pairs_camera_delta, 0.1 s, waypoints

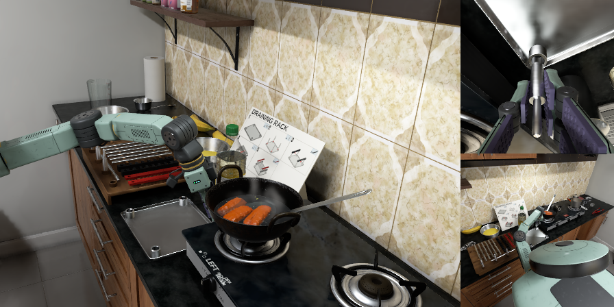R -43 159 1185, 34 86 37, 0 -39 92, 15. Base. Camera 699, 4 -92 -39

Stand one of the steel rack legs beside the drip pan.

position x=-1 y=+2 z=+1 grip=-7 | base forward=+0 left=+0 turn_left=+0.0
